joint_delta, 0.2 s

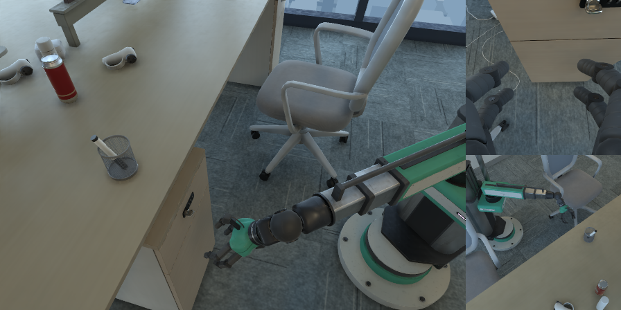R joints 4 74 74 -32 -58 140, 797 -165 614, 49 -49 -72, -71 -71 0, 76, tips 18 -46 147, 18 46 147, -18 46 147, -18 -46 147. Torso joints 461. Camera 954 222 1428, -32 -60 -74, -88 48 -1

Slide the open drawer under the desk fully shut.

done
